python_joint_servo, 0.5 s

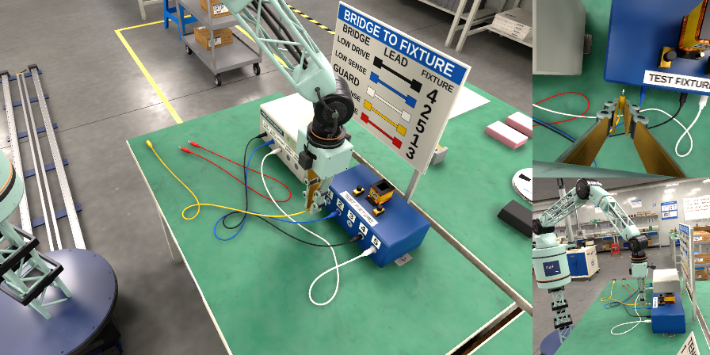R joints -28 71 71 0 40 -30, 868 449 65, -2 -1 -100, 84 -54 -1, 11. Torso joints 321. Base. Camera 1057 -214 841, -32 63 -71, 89 46 1
arm.servo_j([-0.491, 1.232, 1.234, 0.007, 0.695, -0.518])
arm.gripper.move(0.011)
torso.move(0.321)
base.move(0.000, 0.000, 0.000)

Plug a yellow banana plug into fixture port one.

arm.servo_j([-0.495, 1.232, 1.239, 0.003, 0.672, -0.512])
arm.gripper.move(0.000)
